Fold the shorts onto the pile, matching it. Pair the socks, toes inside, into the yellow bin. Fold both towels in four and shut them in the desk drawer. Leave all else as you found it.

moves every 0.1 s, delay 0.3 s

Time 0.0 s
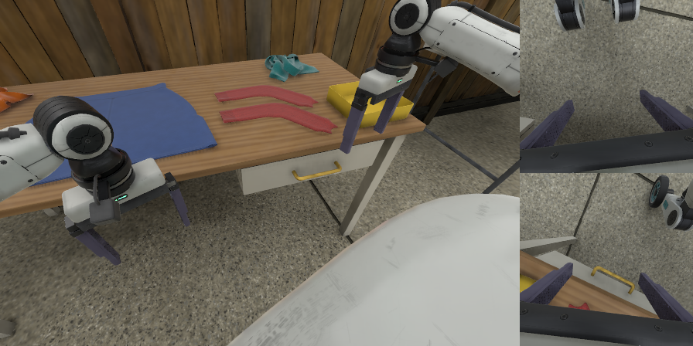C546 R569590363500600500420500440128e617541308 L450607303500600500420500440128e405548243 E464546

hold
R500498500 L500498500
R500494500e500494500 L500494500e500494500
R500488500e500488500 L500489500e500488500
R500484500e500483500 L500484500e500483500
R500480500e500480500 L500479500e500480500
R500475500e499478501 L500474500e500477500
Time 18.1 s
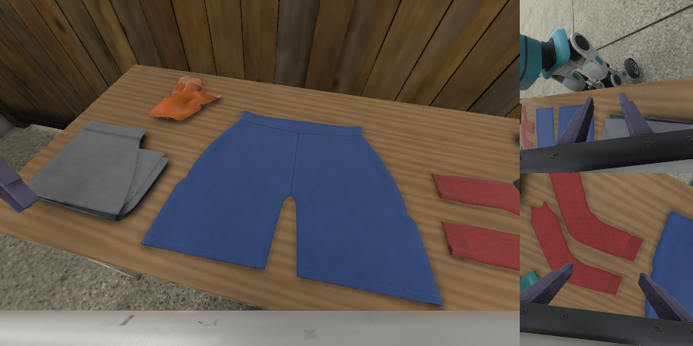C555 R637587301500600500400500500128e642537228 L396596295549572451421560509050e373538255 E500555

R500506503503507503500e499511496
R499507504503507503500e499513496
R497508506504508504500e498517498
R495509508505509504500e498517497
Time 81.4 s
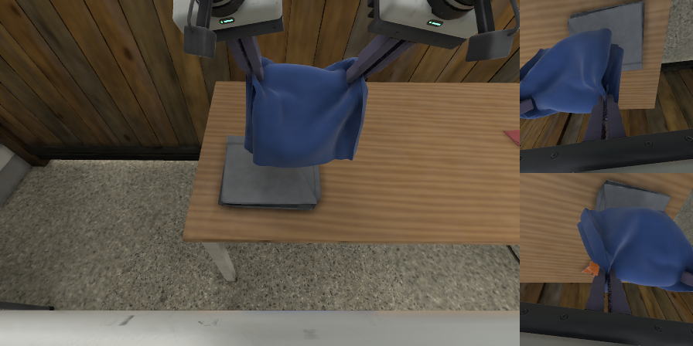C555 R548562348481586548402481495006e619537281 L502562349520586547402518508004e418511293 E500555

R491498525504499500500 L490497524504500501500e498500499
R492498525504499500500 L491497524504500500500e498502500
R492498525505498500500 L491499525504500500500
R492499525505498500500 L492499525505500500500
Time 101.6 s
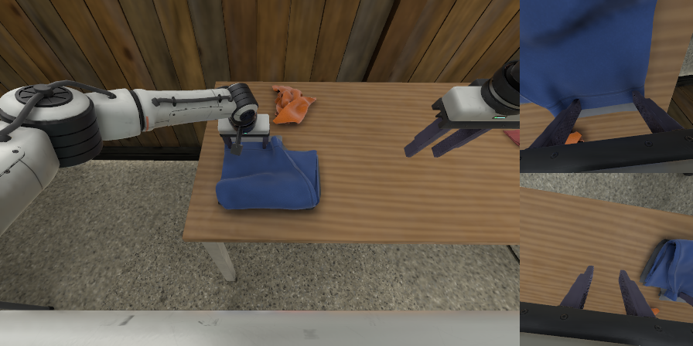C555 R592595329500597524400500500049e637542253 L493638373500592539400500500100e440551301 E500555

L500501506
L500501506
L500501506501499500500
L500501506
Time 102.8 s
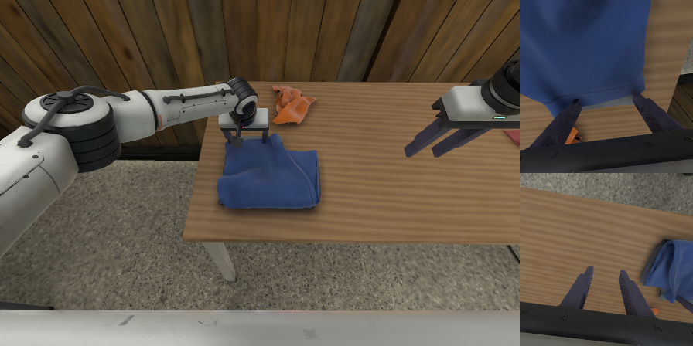C555 R592595329500597524400500500049e637542253 L493639380500592539400500499100e446553300 E500555

hold
hold
L500498500
L501495500
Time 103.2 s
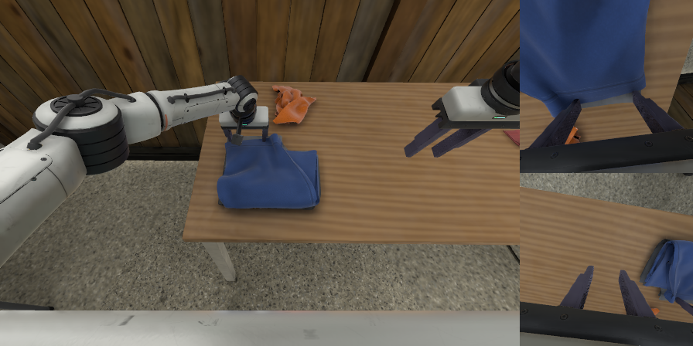C555 R592595329500597524400500500049e637542253 L493639382500592539400501499100e448554300 E500555

L504493499
L507493498
L510496498
L512498499
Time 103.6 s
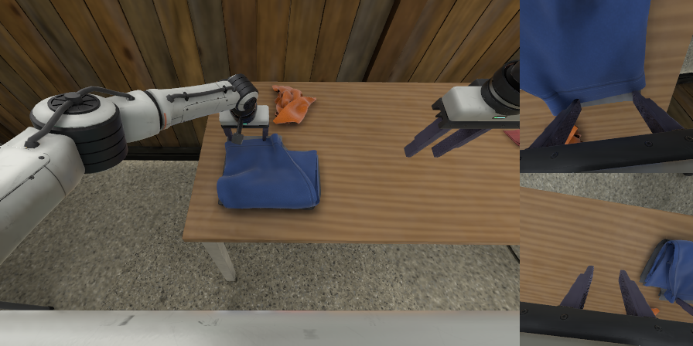C555 R592595329500597524400500500049e637542253 L494638382500592539400500499100e448553300 E500555

L514499499
L513500499
L513500499
L513500499
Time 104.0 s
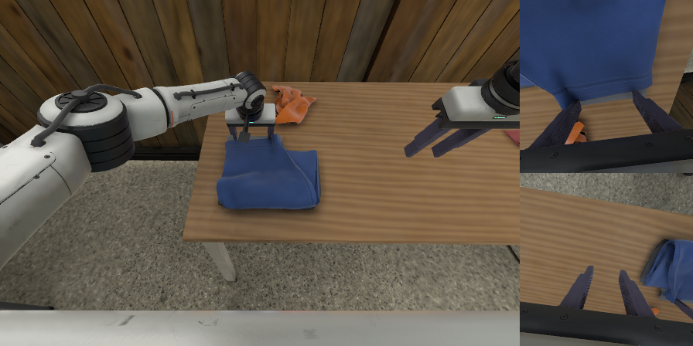C555 R593595329500597524400500500049e637542253 L498636381500592539400500499100e450553300 E500555

L513500499
L513500500
L510500500
L507499500500500500495
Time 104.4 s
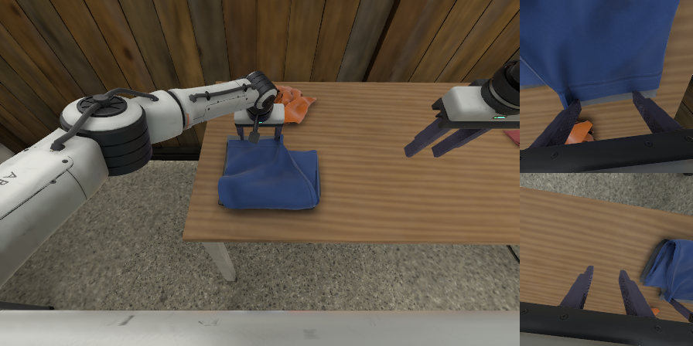C555 R593595329500597524400500500049e637542253 L504636380500592539400500499100e457553299 E500555

L504493500
L501485500500500500492
L499475499
L497472497500500500492e483480507
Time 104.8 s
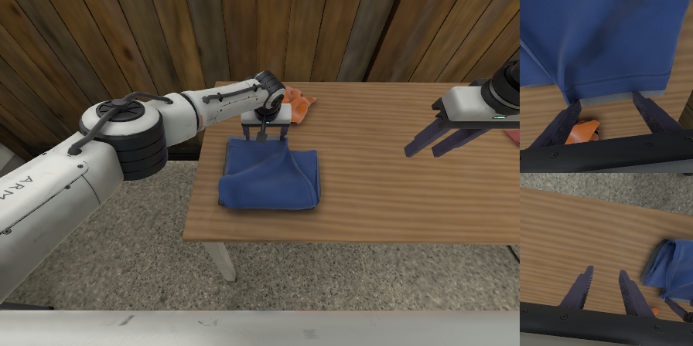C555 R592595329500597524400500500049e637542253 L508636380500592539400500499100e462554298 E500555

L486481495500500499500
L474494493499500498492
L467500494
L467500494500500499492
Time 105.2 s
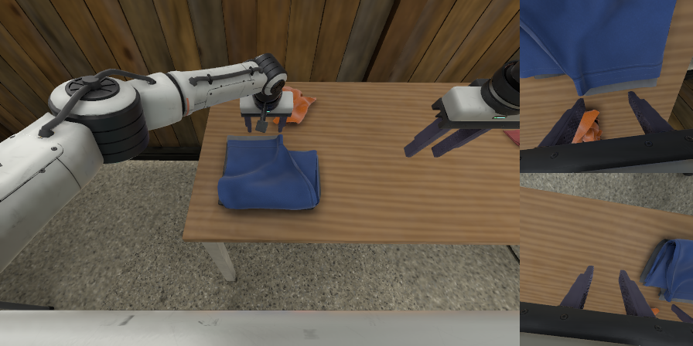C555 R592595329500597524400500500049e637543253 L507625379500592540400500500084e457548300 E500555

L467500494500500499500
L467501494499500498492e464495496
L467501495
L469501495500500499492
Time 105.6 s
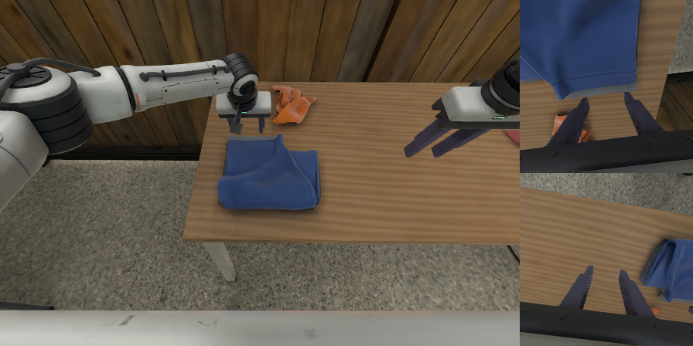C555 R592595329500597524400500500049e637542253 L493625376502592540400502499068e439545301 E500555

L477509496500500499500
L486518498499500499492
L494520499
L498517500500500500496
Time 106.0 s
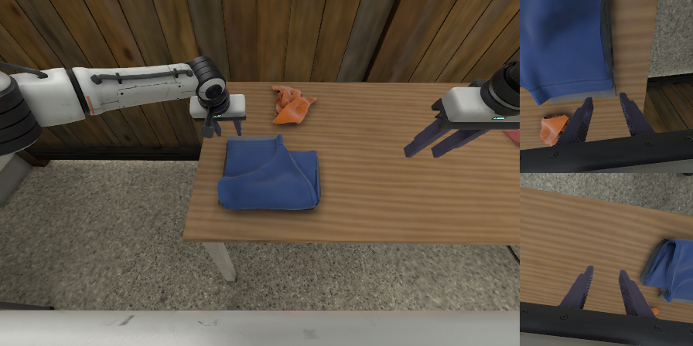C555 R592595329500597524400500500049e637543253 L479626374504592540400505499052e424544299 E500555

L500510500
hold
hold
hold
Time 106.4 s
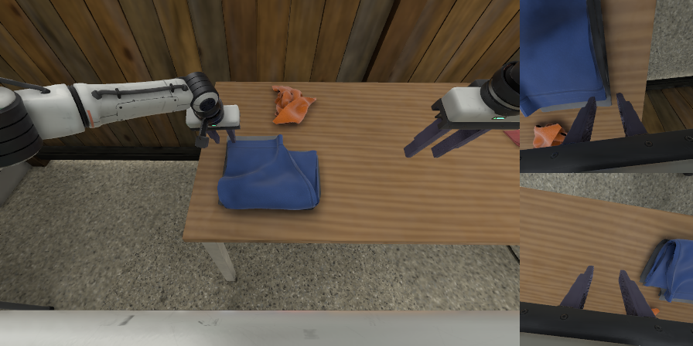C555 R593595329500597524400500500049e637543253 L476634374505592539400506499040e421548298 E500555

L502501501500500499500
L505502502500500498500
L506502502
L506502501500500499500
L505502501500500498500
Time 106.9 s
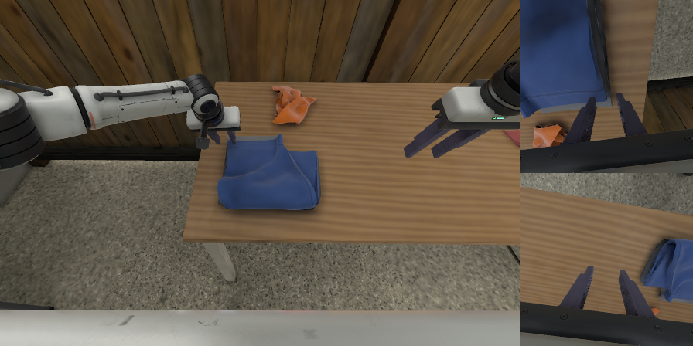C555 R592595329500597524400500500049e637543253 L477634374506592539400506499040e422549298 E500555

L505503502500500498500
L504503502
L502504501500500499500
L501505500
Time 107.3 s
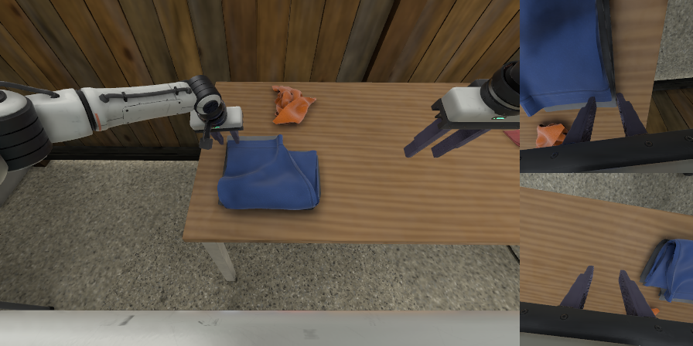C555 R592595329500597524400500500049e637543253 L480635375508592539400509499040e423550298 E500555

L500505500
L500505500
L500506500e502500501
L500506500
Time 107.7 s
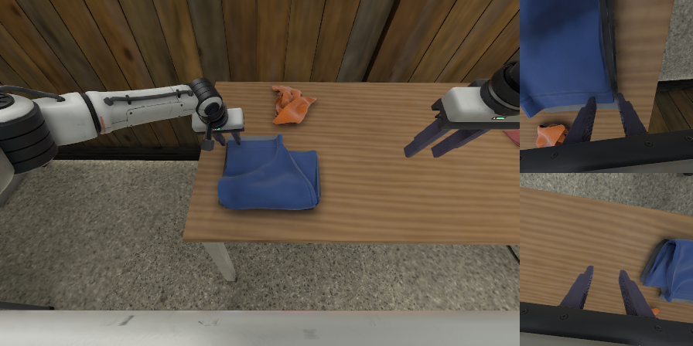C555 R592595329500597524400500500049e637543253 L481637375509592539401510499040e424552298 E500555

L500505500
L500506500
L500505500
L500500500
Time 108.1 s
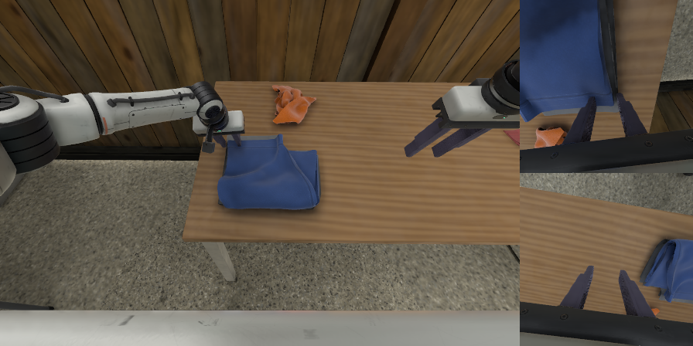C555 R593595329500597524400500500049e637542253 L481639375509592539401510499040e425552298 E500555

hold
hold
hold
hold
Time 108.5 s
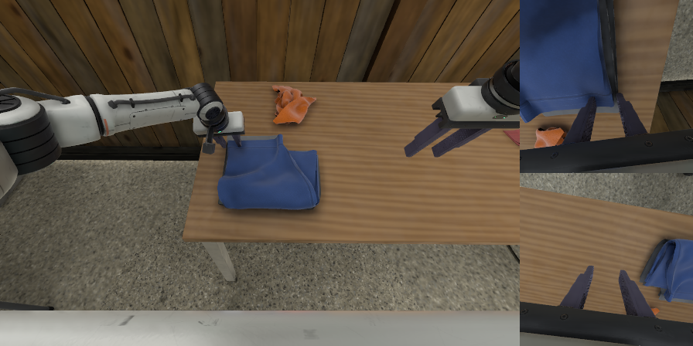C555 R592595329500597524400500500049e637542253 L481639375509592539401510499040e425552298 E500555

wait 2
L499502500
L499502500500501501494
L500502500
L502502500499500499492
L503502500499500498500
L502502500500500498492
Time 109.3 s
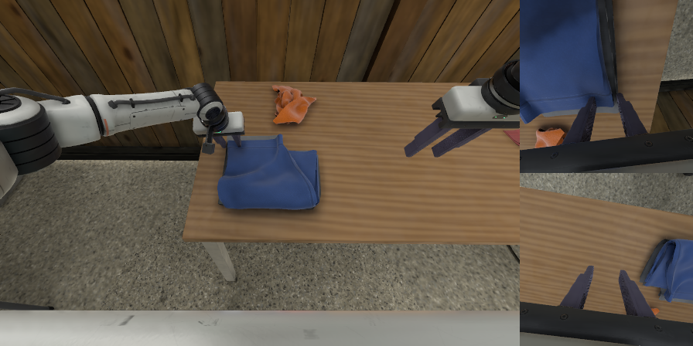C555 R592595329500597524400500500049e637542253 L481639375509592539400510500040e425552298 E500555

L503502500500500497500
L504502499500499497492
L505502499500500496500
L504502499499500495493
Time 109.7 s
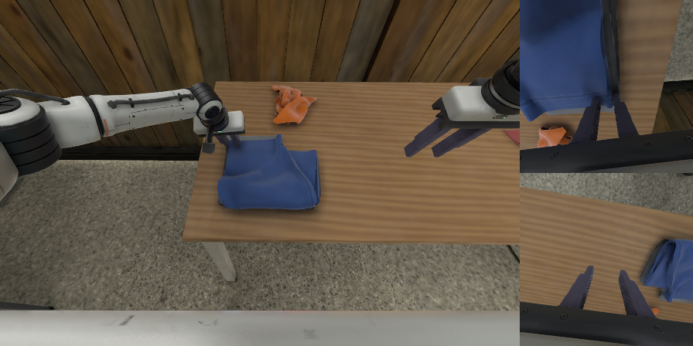C555 R592595329500597524400500500049e637542253 L482639375512591539401513500025e425553298 E500555

L504502499499500496500
L503502500500500499496
hold
L502502500500500499497
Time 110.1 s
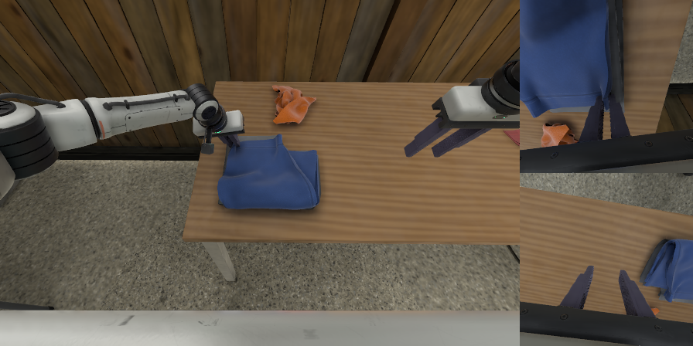C555 R592595329500597524400500500049e637542253 L483639375517591539402518500011e423554297 E500555

hold
L501503500500500500497
L501502500
hold
